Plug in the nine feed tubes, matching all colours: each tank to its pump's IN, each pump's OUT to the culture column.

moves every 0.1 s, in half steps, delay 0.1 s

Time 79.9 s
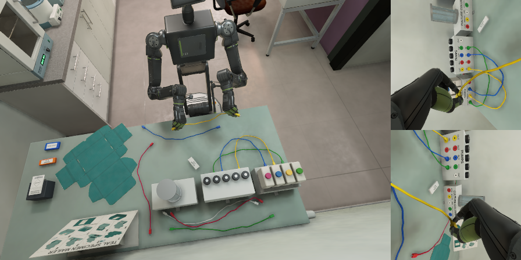C565 R457745364442572462555500417001t514536624i516559625m507545563r490543556l478542551e419751436 L544731376561572468547500588002t516465625i516443626m506455563r490457556l478458551e561749450

B548496500
B544496500
B538497500
B530497500
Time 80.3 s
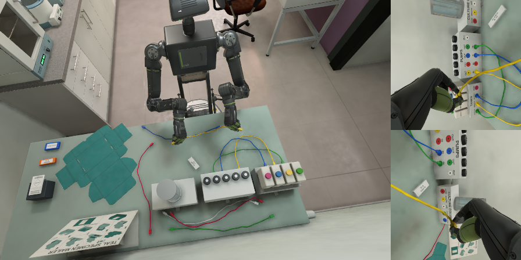C565 R458745343442572462555500417001t514536624i516559625m507545563r490543556l478542551e419752414 L545731354561572468547500588002t516465625i516443626m506455563r490457556l478458551e562749429

B521498500
B511499500
hold
hold
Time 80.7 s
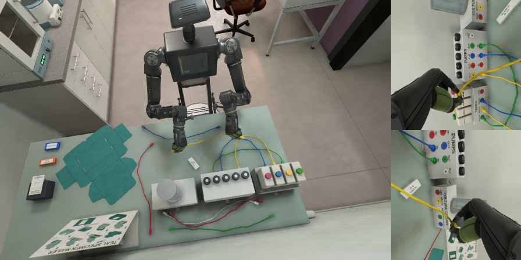C565 R458745333442572462555500417001t514536624i516559625m507545563r490543556l478542551e420752404 L545731345561572468547500588002t516465625i516443626m506455563r490457556l478458551e562749419

hold
hold
hold
Rt503510497
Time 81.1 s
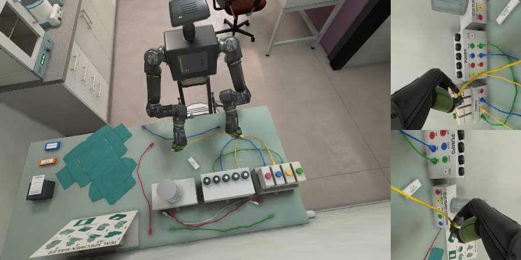C565 R458745334442572462555500417001t514536624i516559625m507545563r490543556l478542551e420752405 L545731346561572467547500588002t516465625i516443626m506455563r490457556l478458551e562749419

hold
hold
hold
hold
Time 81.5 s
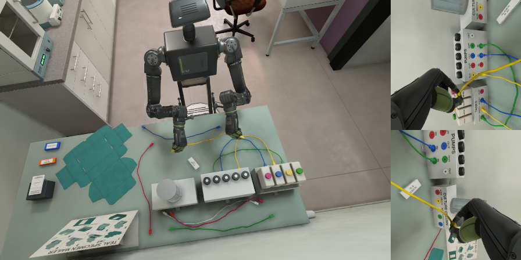C565 R458745333442572462555500417001t515536624i516559625m507545563r490543556l478542551e420752404 L546731345561572468547500588002t516465625i516443626m506455563r490457556l478458551e562749419

hold
R502514494500492500500 L500514494500506500500
R501530490500484500500 L501530488500514500500
R499538487500474500500 L504538487500522500500
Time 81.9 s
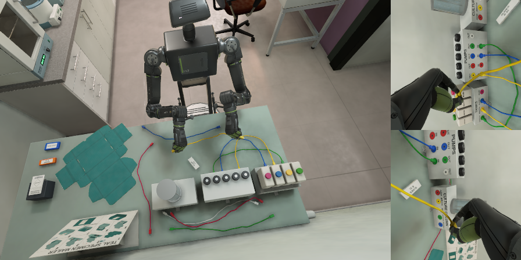C565 R458746332443572460557500418001t515536624i516559625m507545563r490543556l478542551e419752405 L545733344561572466548500588002t516465625i516443626m506455563r490457556l478458551e563749420

R500538485500466500500 L504540487500528500500
R500540485500464500500t501511496i502489496 L502540484500532500500
R500540484498462499500t501514495i502486495 L503540480500532500500t501485495
R501540482499462498500t502516494i503484494 L505542481500532500500t501484495i503515495
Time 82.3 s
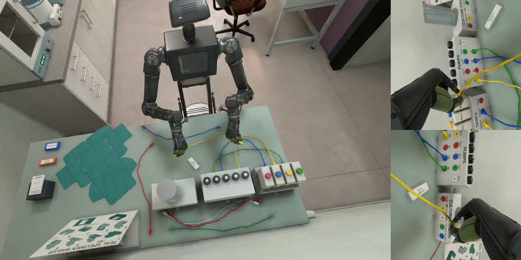C565 R459755328453572449574501433001t515536624i516559625m507545563r490543556l478542551e410753410 L546742340553572455565500576002t516465625i516443626m506455563r490457556l478458551e568752427

R499542481501462498500t502519493i503481493 L505542481500532500500t501481493i503518493
R500540479500462500500t503521492i504479491 L503542480499532502500t502483494i503516494
R501540480500462500500t503523490i504477489 L504540478499532502500t501486495i502514495
R501540480500462500500 L506538477500532500500
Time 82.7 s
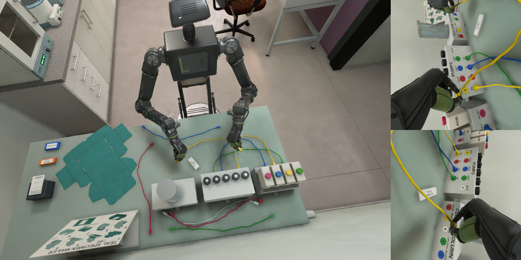C565 R460765323470572437590500457000t515537624i516559625m507545562r490543556l478542551e400750413 L546751335541572444581500558001t516465624i516442626m506455563r490457556l478458551e575752432

R500538477501462498500t504524490i502476489 L506538477500532500500t502484495i503516495
R501536475501462498500t506523490 L507536475500532500500t502486495i503514495
R501534473501462498500 L507534473500532500500t502485495i502516494
R500532469500464500500t509524490 L508532471502532501500
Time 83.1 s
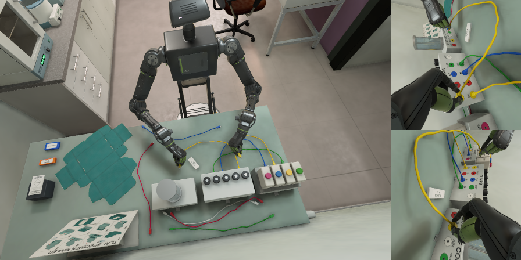C565 R460773318487572432598500481000t511537623i518558624m507545563r490543556l478542551e393744410 L547759329528572436592500540001t516464624i517442627m506455563r490457556l478458551e581749433

R501528467500466500500 L507528469499530502500t502486496i502515495
R503518468501472498500 L507518469499522502500
R504508472499480498500t504518494i503483494 L504508472500516500500
R504502485t502510497i502491497r500500499 L500500484
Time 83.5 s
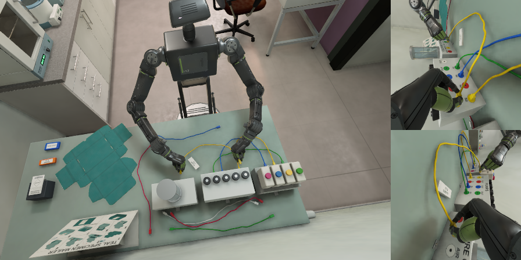C565 R461781310506572431600500508000t516536624i516558625m507545562r490543556l478542551e395739403 L548767321512572432599500517001t516465625i516442627m506455563r490457556l478458551e582745427

Rt501510497 L501498498
Ri502489496
Ri501489496
hold
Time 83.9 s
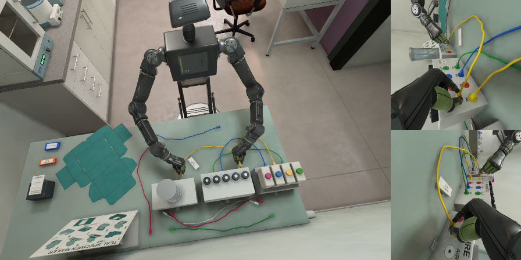C565 R462781307509572431599500513001t516536624i517559625m507545563r490543555l478542551e397738401 L548767319509572431599500513001t516464625i517442627m506455563r490457556l478458551e581743425

hold
L500500500
R501498502
hold
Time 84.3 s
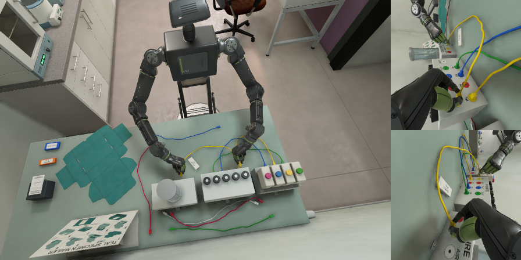C565 R462781307509572431599500513001t516536624i516559625m507545563r490543555l478542551e397738401 L548767318509572431599500513001t516464625i517442627m506455563r490457556l478458551e581743425

hold
hold
R498498493504492501500t500511496 L501498498500504500500
R497498487508484502500 L502498492500506500500
R498498483508484502500 L503498490500506500500
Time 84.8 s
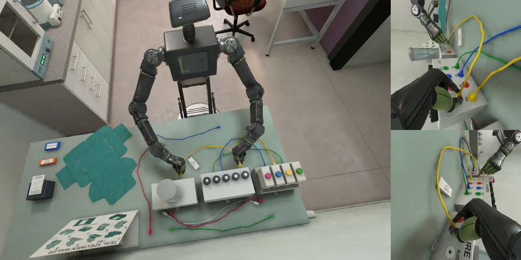C565 R462781307510572431599500513001t516536624i516559625m507545563r490543555l478542551e398738400 L548767318509572431599500513001t516464625i517442627m506455563r490457556l478458551e581743424

R498498485506488500500 L502498492500504500500
R499496487 L500498494
R502496492500498500500 L500496494
R500496494 L502496492
